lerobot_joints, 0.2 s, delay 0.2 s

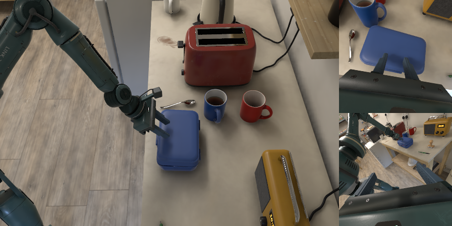R joints 62 29 -34 90 -60 88 -38, 446 -47 318, -28 89 -36, 96 24 -17, 110. L joints -2 127 -51 111 -140 17 108, 334 640 107, 44 43 -79, 69 -72 0, 43. Torso joints 416. Camera 771 255 961, -44 41 -80, 71 70 -3
{"right_j1.pos": 62.4, "right_j2.pos": 28.8, "right_j3.pos": -33.9, "right_j4.pos": 89.9, "right_j5.pos": -59.7, "right_j6.pos": 87.9, "right_j7.pos": -37.5, "right_grip.pos": 100, "left_j1.pos": -1.7, "left_j2.pos": 127.4, "left_j3.pos": -50.9, "left_j4.pos": 110.7, "left_j5.pos": -139.9, "left_j6.pos": 16.9, "left_j7.pos": 108.2, "left_grip.pos": 39, "t1.pos": 415.7}

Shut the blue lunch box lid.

{"right_j1.pos": 62.6, "right_j2.pos": 28.5, "right_j3.pos": -34.1, "right_j4.pos": 89.6, "right_j5.pos": -59.9, "right_j6.pos": 87.8, "right_j7.pos": -37.5, "right_grip.pos": 100, "left_j1.pos": 2.0, "left_j2.pos": 121.6, "left_j3.pos": -53.4, "left_j4.pos": 111.1, "left_j5.pos": -145.4, "left_j6.pos": 21.3, "left_j7.pos": 109.2, "left_grip.pos": 39, "t1.pos": 415.5}
